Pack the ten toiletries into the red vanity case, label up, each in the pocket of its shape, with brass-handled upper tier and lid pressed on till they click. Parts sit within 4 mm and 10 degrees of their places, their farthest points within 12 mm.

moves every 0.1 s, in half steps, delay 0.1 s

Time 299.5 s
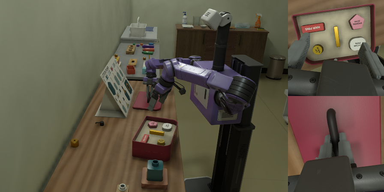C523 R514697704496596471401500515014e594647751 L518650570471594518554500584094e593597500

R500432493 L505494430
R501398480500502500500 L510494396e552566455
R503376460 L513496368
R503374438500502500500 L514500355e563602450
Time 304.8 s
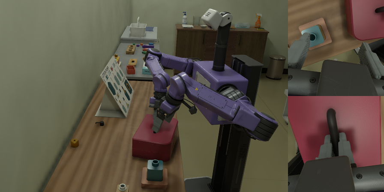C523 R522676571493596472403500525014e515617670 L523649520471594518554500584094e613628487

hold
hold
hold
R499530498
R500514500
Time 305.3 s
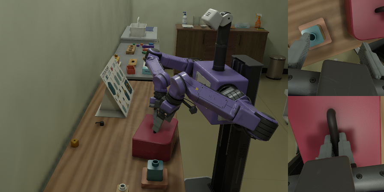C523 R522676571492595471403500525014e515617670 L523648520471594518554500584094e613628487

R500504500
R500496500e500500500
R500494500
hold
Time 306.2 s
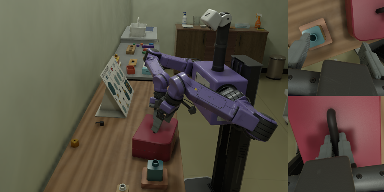C523 R522676571492595471403500525015e515617670 L522649520471594518554500584094e613628487

hold
hold
hold
hold
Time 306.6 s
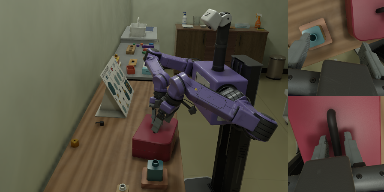C523 R522675571493596472403500525032e515617670 L522649520471594518554500584094e613628487

hold
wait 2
R500488500500500500540
R501470502500500500540
R499440503500500500540
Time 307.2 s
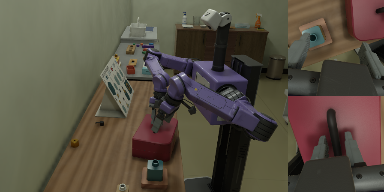C523 R522674571493596472403500525065e516616670 L522649520472594518554500584094e613628487

R500414507500500500529e512460511
R498396523e513456525
R498390542e514456544
R497396566e513458565
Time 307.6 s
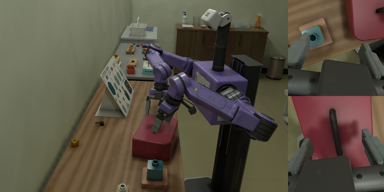C523 R521662573493596472403500525094e517611671 L522649520471594518554500584094e613628487

R496410583e514464581
R497428592e514474588
R496446590e515482586
R498464575e512490571
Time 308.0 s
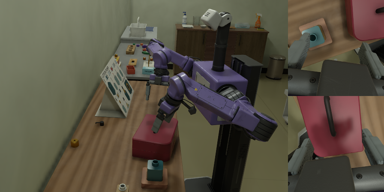C523 R521648585493595471403500526094e519605683 L522649520471594518554500584094e613628487

R499478553
R499490532
hold
hold
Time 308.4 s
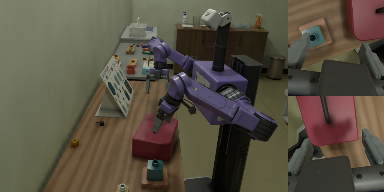C523 R521644594493596471403500525094e521604692 L522649520471594518554500584094e613628487

hold
hold
hold
hold
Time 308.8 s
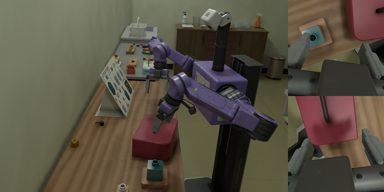C523 R521645594493596472403500525094e521604693 L522649520472594518554500584094e613628487

hold
hold
hold
hold
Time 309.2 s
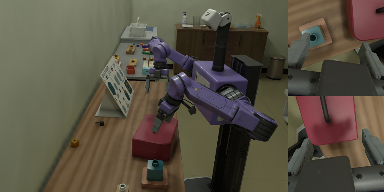C523 R521645594493596472403500525094e521604692 L522649520471594518554500584094e613628487

done
